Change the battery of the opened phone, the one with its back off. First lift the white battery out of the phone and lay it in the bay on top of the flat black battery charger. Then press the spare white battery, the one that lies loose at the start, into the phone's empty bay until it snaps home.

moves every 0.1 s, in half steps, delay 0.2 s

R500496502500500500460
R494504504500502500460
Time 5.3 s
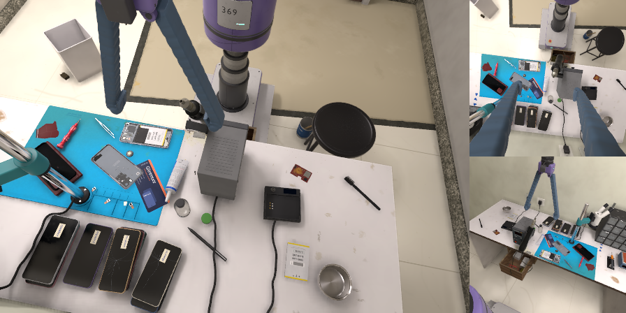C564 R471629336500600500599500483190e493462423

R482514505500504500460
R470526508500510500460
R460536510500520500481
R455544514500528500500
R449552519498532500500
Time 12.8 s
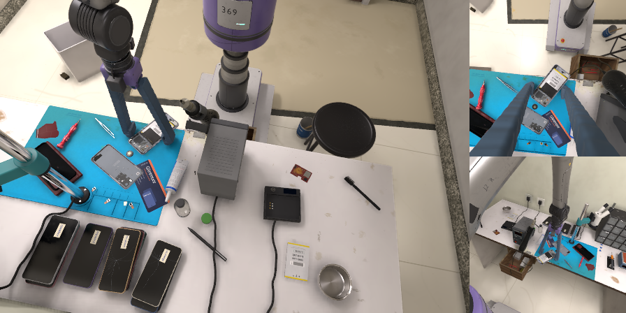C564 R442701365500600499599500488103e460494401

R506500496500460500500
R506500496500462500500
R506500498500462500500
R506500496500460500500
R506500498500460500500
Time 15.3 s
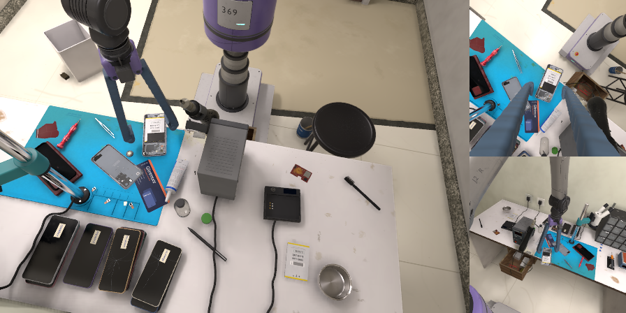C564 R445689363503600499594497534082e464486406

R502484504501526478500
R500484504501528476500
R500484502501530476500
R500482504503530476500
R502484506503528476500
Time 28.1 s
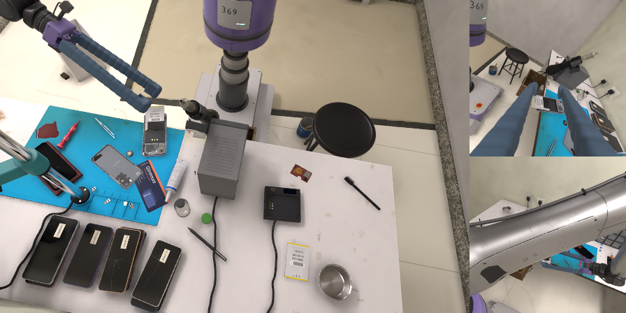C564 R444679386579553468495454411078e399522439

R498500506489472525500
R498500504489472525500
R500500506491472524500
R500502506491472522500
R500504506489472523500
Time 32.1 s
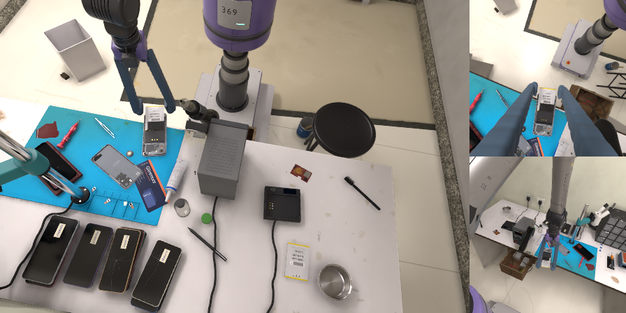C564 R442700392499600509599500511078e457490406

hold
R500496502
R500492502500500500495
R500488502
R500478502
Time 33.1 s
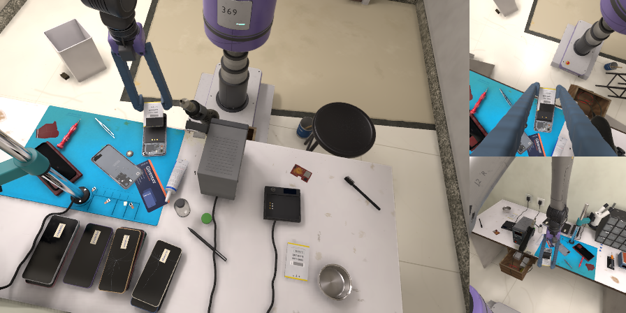C564 R442693392499600509599500511062e459484410

R500496500
hold
R500494500
R499482490
R501468478500502500500
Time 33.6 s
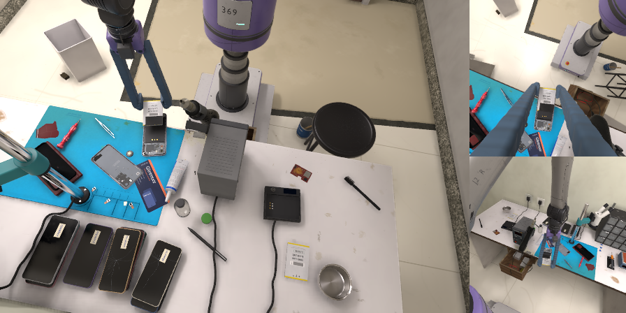C564 R442692392499600509599500511062e459484411

R502456460500508500500
R503450446500514500500
R506442428502520500500
R508438417500526500500
R511438413500528500500
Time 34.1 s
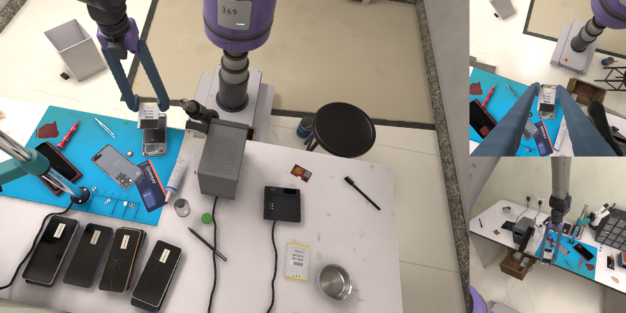C564 R443681379500599511600500501062e466479412

R515438413500528498500
R521438413500528498500
R523442413498528498500
R528444414498526498500
R534444416498526498500
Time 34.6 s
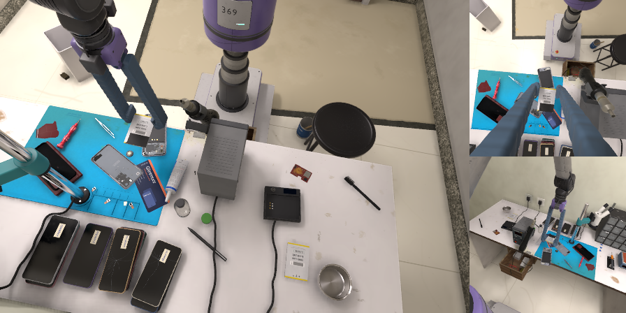C564 R447665355503599512597500474062e473479409

R542444416498528498500
R548446419500528498500
R556450425500528498500
R562454429498528498500
R573456436498528498500
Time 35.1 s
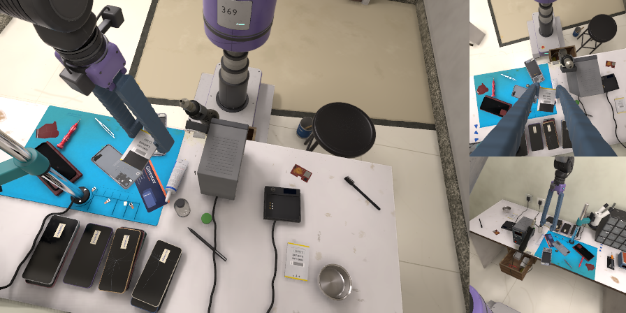C564 R459651332506599512587501450062e480482403

R581460442498528498500
R587466445500526496500
R592470451500526496500
R596476459498528496500
R598480465498528496500
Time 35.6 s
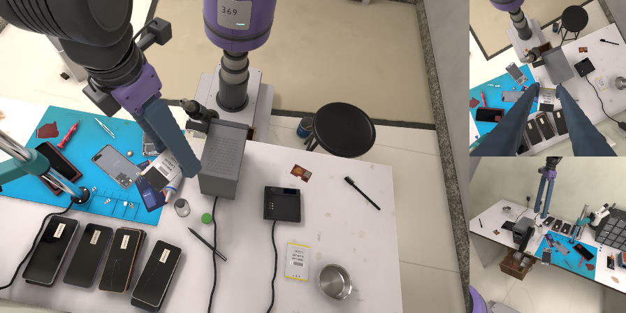C564 R481641315510599511571501430062e491485397

R603484469498528496500
R603492473500528496500
R605498478500528496500
R605504480500528496500
R605512484498528496500
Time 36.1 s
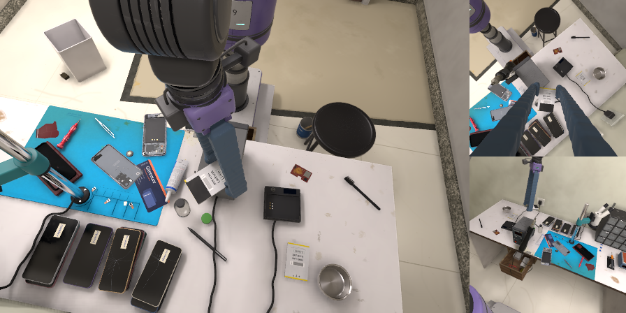C564 R509639307513599508550500413062e504485395

R604522489498528496500
R600532493498528496500
R594544495500526496500
R584558498500526496500
R574570500498528496500
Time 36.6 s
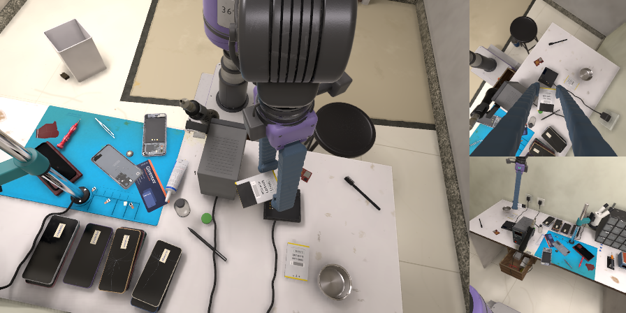C564 R537647303516599504526500403062e517488392

R560582505498528496500
R548590505498528496500
R534596506498528496500
R522596509498526496500
R513584509498518498500
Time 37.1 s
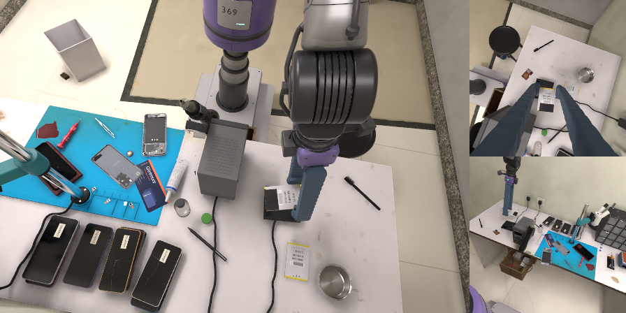C564 R553671304519598500500500400062e524497386

R508570506498510500500
R504550504498504500500
R500532502
R498514502
hold
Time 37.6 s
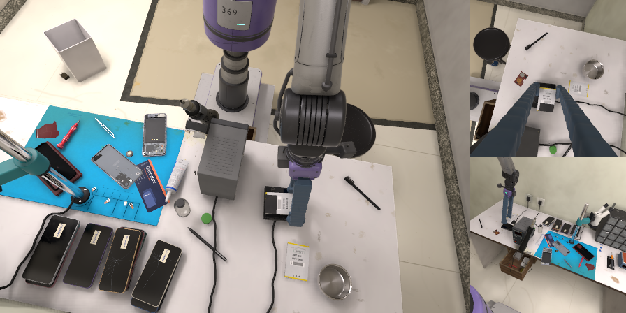C564 R555689305519598497491499400062e526505380

hold
hold
hold
hold
R500494504
hold
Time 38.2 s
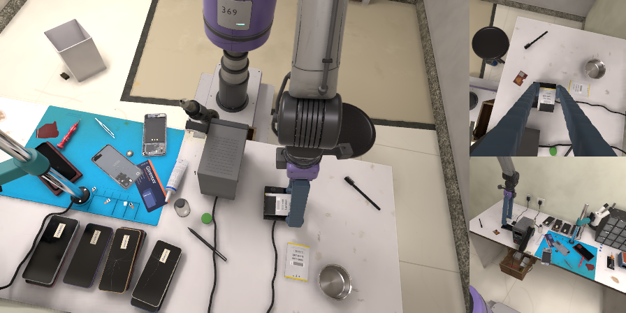C564 R555690305519598497491499400062e526506380

hold
hold
R502496502
R504498502
R506502502
R508504504
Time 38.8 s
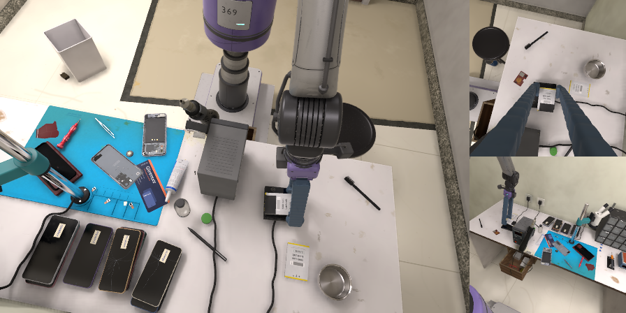C564 R555690305519598497491499400062e526505380

R508502504500498500500
R508502504
R506504504
R504504502
R502504502498500500500
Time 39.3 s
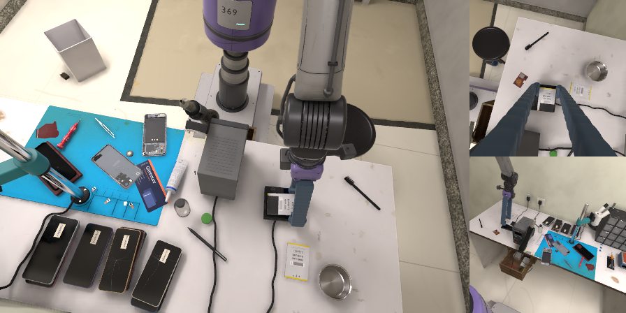C564 R557692305519598497492499400062e528507379

R502506502
R500506502
R500504502
R500502502
R500502502
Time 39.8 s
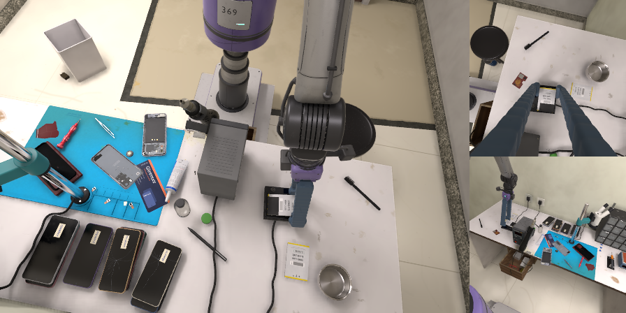C564 R557694305519598497492498400062e528508379

hold
R500496502
hold
hold
hold
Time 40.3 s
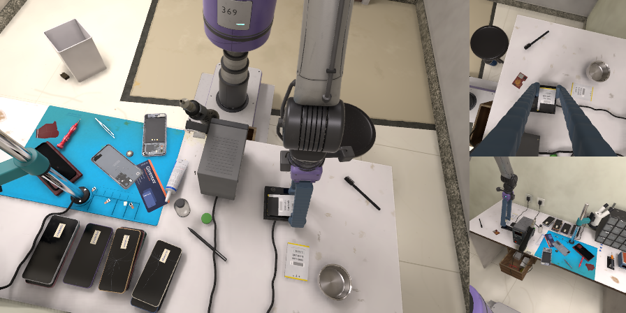C564 R558695305519598497492498400062e528508379

hold
hold
hold
R500496500500500500510
hold
hold
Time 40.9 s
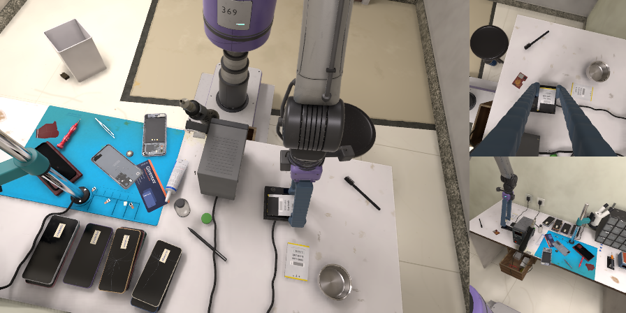C564 R558695305519598497492498400062e528508379

hold
hold
hold
R500480498500500502500
R500462492500502504511
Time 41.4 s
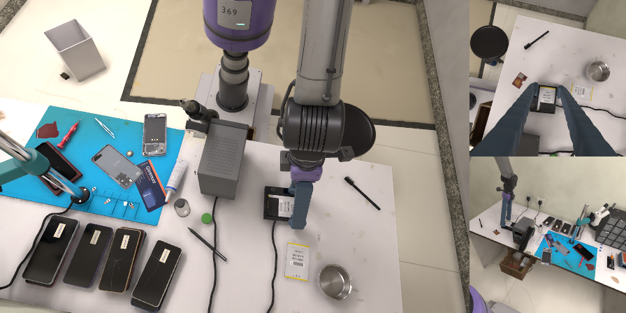C564 R557695305519598497492499400072e528508379

R496454468500502506500
R495462442502504508500
R490478416503506512500
R487492405503506514500
R491502404501506512500
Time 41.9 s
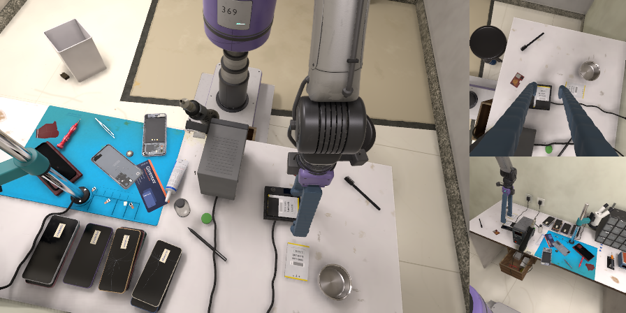C564 R556686296514599498489500401083e530511377

R499510410499506512500
R506520424499504510500
R511534437499504510500
R508540460496504508500
R507536480
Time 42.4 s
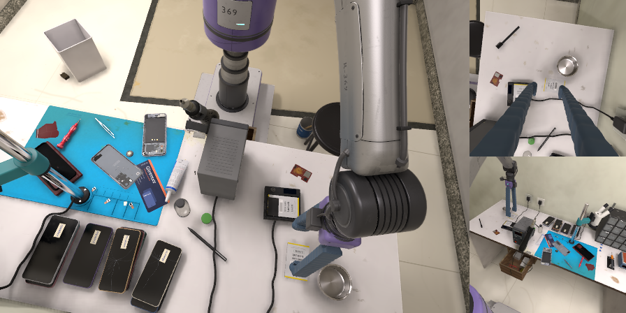C564 R555689273503600502485502401083e536539366

R504518494
hold
R502500500498500500500
R500496502
hold
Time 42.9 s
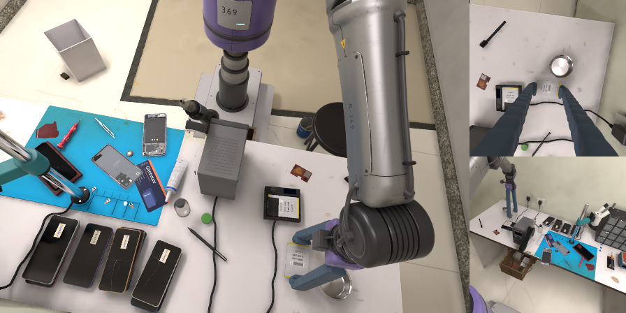C564 R556696268500600500483500401083e538545365

R500498502
R500502502
R500506502
R498506502
R498504502
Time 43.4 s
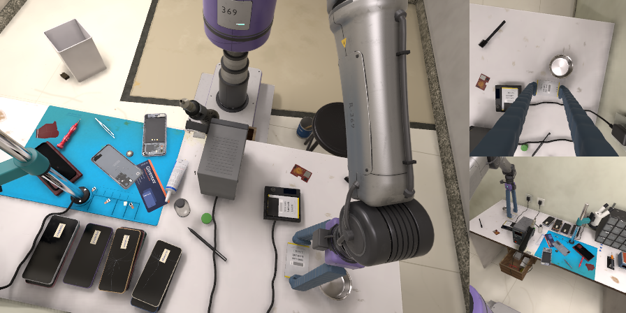C564 R556697268500600500483500401083e538546365

R500504502
R502506502
R500506502
R500504502
R500502500
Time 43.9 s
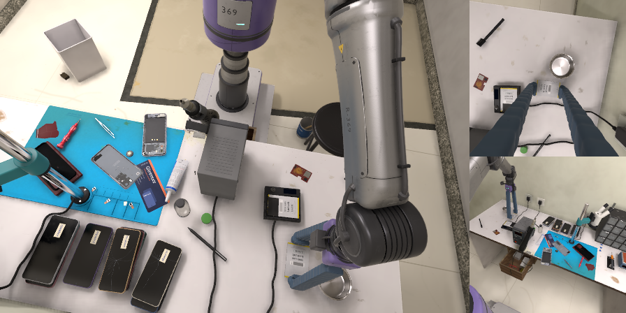C564 R556700268500600500483500401083e538547364

R500496502
R500496502
hold
hold
hold
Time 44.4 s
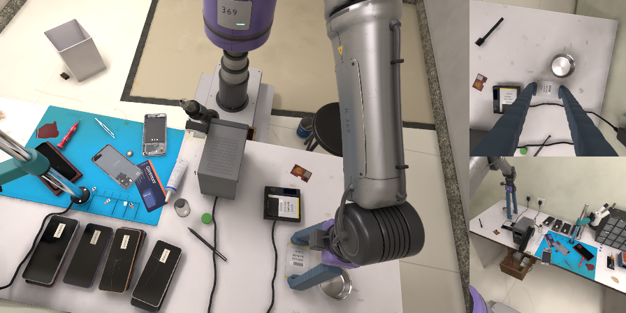C564 R556700268500600500483500401083e538547364

hold
R500498500
R502500500500502500500
R504500504500506500500
R509500510500510500500
R515500517500516500500
R519500527500522500500
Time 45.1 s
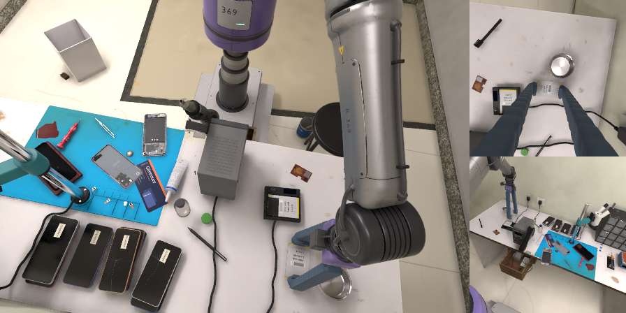C564 R557701269500600499479500402083e538546365

R530500538502530500500
R539500550502534500500
R545500558502530500500
R545500566502520500500
R546500568
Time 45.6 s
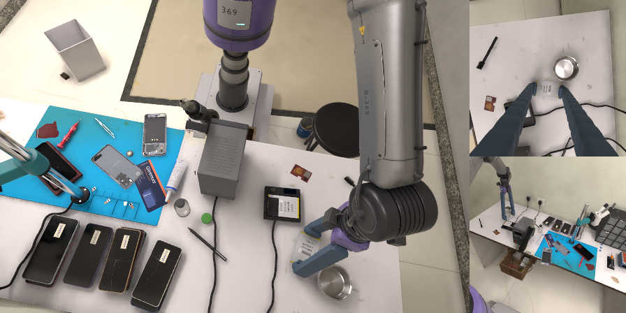C564 R565701279500600499454499411083e544536369

R544500572502500500500
R538500572502490500500
R534500572502484500500
R532500574502480500500
R530498577502478500500
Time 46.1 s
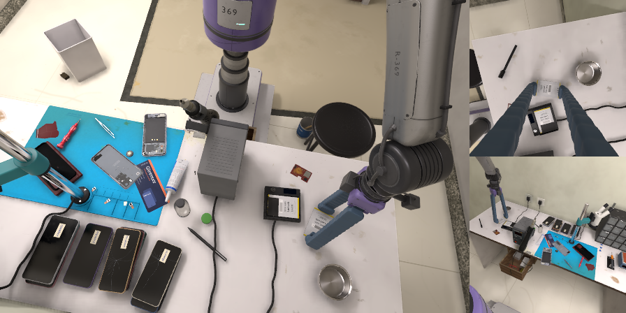C564 R576701297500600499457499410083e552523376

R526498577502478500500
R524500575504478500500
R520500575504482500500
R518500579502486500500
R518498581502488500500
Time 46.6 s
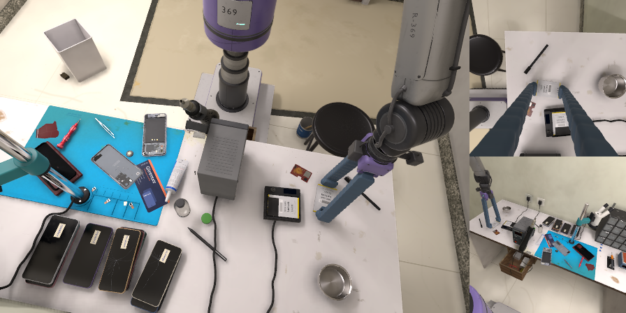C564 R584701317500600499475499403083e558512384

R516498579504490500500
R516500577504494500500
R512498577504496500500
R512498571
R511500560502498500500
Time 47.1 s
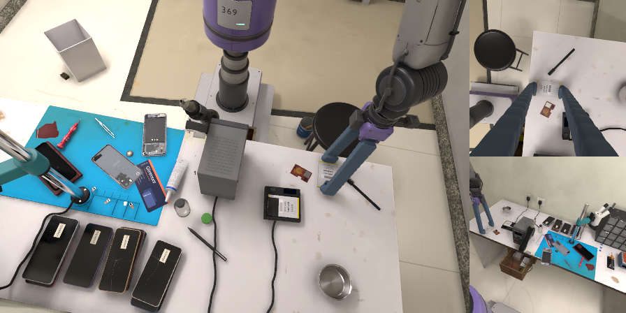C564 R588701338500600499482499402083e563503392

R508500548
R506498536504500500504
R503492518
R500482506502500500506
R500472500
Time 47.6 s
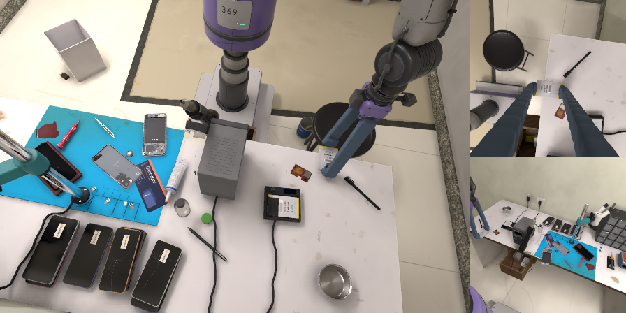C564 R590700350500600499483499401087e566499396

R500468500500496500500
R500478500500476500500
R500492502502452500500
R500498500502434500500
R500498500500422500500
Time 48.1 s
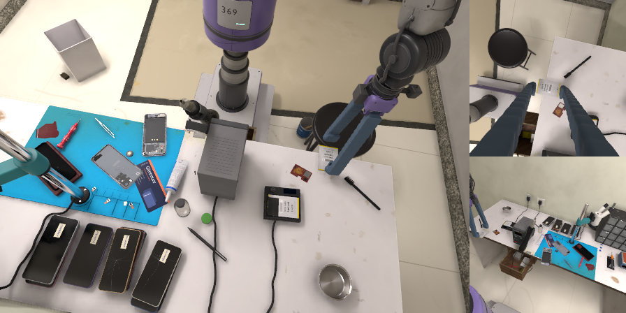C564 R590695350500600500502500400091e565496398

R500496502500418500500
R500496502500420500500
R500498500500422500500
R500498500498422500500
R500498502498422500500
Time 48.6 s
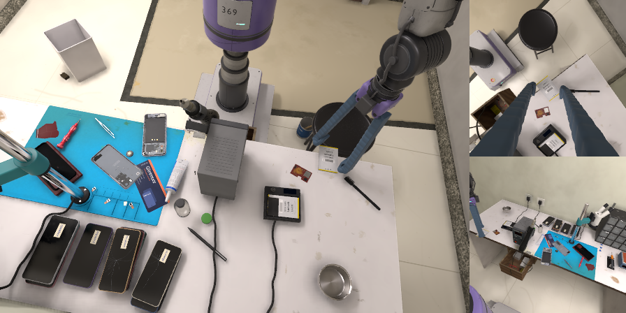C564 R590695349500600500569500428091e565496398

R500496502500426500500
R500496502500434500487
R503498518500456500500
R506500544500480502500
R509500552
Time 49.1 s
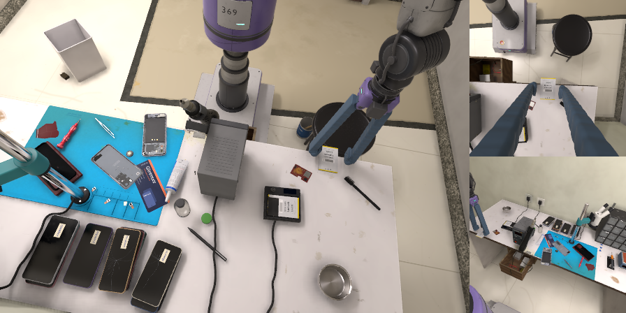C564 R590696351501600500598499481078e565495399

R508498542500500500500
R503498526
R501498510
hold
hold
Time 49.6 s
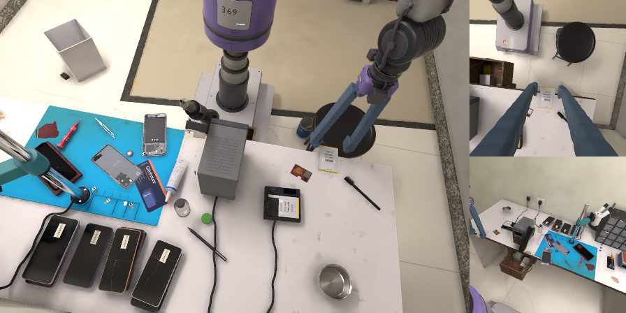C564 R592696360500600499599500483078e568493402

R500508500
R502522500
R502528500500502500500
R502528500
R500520502500500500500
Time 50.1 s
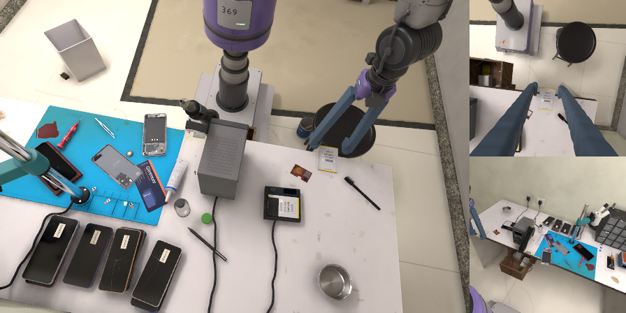C564 R592700359500600500598500483078e569496400

R500512502
R500502500
hold
hold
R500496502500500500480
hold
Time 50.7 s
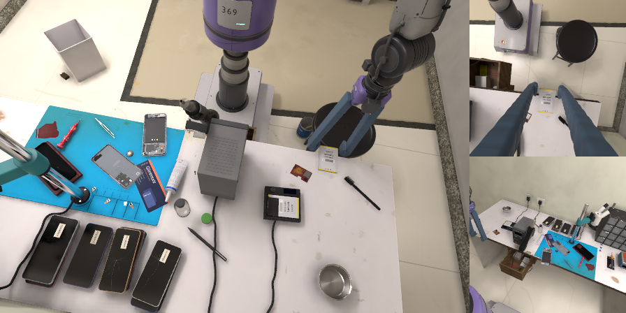C564 R592704359500600500598500483078e570499398

hold
hold
hold
R500498500500500500495
R500496500
